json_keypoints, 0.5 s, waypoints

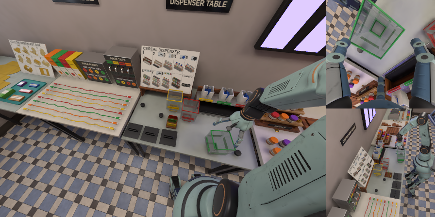R 267 -176 171, -1 0 -100, 100 -7 -1, 142, tips 0 -81 147, 70 41 147, -70 41 147. Base. Camera 45 205 721, 58 -4 -81, -7 -100 0
{"arm": {"points": [268.5, -175.4, 291.1, 186.6, -170.4, 171.8, 348.3, -181.2, 170.4], "thumb": [0.0, -81.4, 146.6], "index": [70.0, 40.8, 146.9], "middle": [-70.2, 40.7, 146.8]}, "base": [0.0, 0.0, 0.000]}

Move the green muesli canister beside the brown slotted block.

{"arm": {"points": [243.8, -145.1, 285.5, 162.5, -135.3, 166.0, 323.5, -154.3, 164.9], "thumb": [0.0, -81.5, 146.2], "index": [69.9, 40.8, 147.0], "middle": [-69.9, 40.8, 147.2]}, "base": [0.1, 0.0, 0.000]}
